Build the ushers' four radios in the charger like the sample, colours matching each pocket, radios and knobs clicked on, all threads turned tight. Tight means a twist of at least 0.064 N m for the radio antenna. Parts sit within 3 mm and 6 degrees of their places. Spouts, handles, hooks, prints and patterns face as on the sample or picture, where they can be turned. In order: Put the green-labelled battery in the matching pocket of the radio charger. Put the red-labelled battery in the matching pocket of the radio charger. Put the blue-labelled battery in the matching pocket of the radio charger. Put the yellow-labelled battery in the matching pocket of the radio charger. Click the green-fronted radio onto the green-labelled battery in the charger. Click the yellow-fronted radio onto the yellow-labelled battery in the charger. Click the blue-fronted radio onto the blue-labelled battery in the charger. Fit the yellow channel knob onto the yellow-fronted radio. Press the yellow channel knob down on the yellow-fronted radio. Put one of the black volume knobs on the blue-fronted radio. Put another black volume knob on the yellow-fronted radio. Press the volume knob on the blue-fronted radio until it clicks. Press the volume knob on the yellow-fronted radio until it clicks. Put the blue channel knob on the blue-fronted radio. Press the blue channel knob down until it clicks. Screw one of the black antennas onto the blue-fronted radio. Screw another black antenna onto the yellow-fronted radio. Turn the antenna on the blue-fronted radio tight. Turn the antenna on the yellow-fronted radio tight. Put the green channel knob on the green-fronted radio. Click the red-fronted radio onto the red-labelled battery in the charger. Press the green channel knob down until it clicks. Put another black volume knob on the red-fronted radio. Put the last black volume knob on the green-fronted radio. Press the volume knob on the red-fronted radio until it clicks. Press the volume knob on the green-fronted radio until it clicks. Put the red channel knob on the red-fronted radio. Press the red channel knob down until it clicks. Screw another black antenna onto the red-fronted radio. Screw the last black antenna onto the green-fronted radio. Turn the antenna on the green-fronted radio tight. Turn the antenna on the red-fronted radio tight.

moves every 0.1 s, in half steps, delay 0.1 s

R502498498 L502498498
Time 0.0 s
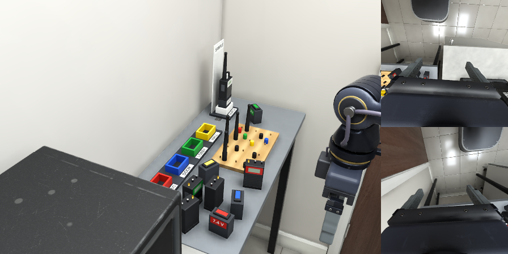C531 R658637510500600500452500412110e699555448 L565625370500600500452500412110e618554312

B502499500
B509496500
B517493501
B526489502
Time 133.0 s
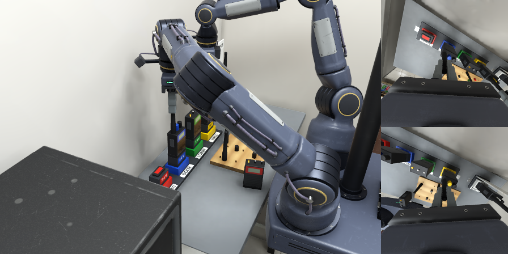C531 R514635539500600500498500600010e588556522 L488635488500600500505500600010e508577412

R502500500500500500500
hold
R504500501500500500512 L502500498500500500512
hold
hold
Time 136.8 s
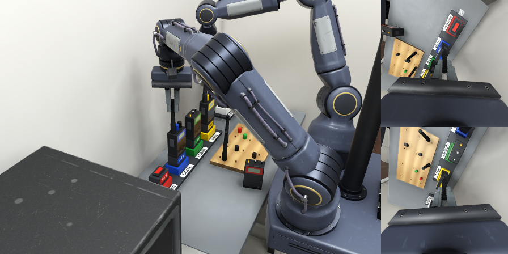C531 R514635539500600500401500514010e590558528 L488635488500600501402500521010e515570414

R502500498500598500500 L500500498500598502500
R502500498500598500500 L500500498500598502500
R502500498500598500500 L500500498500598502500
R502500498500598500500 L500500498500598502500
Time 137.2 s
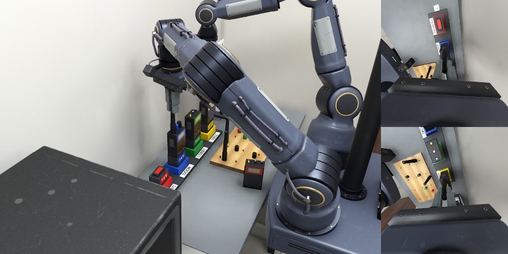C531 R514635539500600500436500577010e589557525 L488635488501600501442500582010e511574413

R502500500500588500500 L500500500500588502500
R502500500500568500500e493500494 L500500500500568502500e484518498
R502500498500546500500 L500500500499546504500
R502500498500524498500 L500500498501524504500
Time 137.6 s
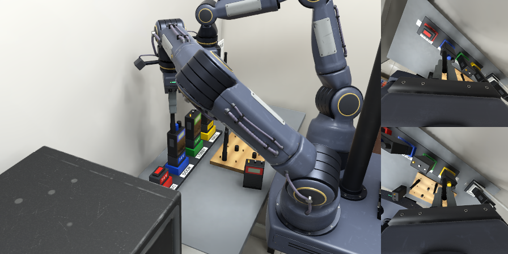C531 R514635539499600500490500599010e588556523 L488635488501600500497500600010e508577412

R502500498500512500500 L500500498502510502500
hold
hold
L500500500499500504512
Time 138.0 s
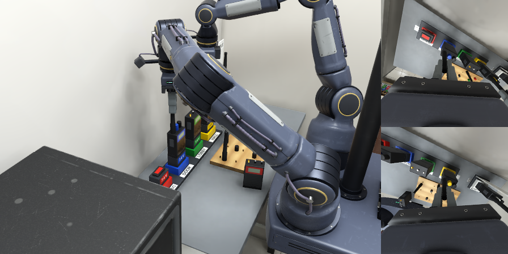C531 R514635539500600500497500600010e588556522 L488635488501600500505500600010e508578412

hold
hold
L500500498502500502500
L502498498502492500500
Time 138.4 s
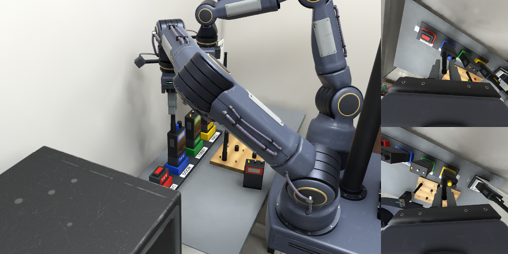C531 R514635539500600500497500600010e588556522 L488636488500600500505500600022e508577412

L502498498500454500500
L502496500500414500500
L504496501500394500500
L504498499500394500500e515486507
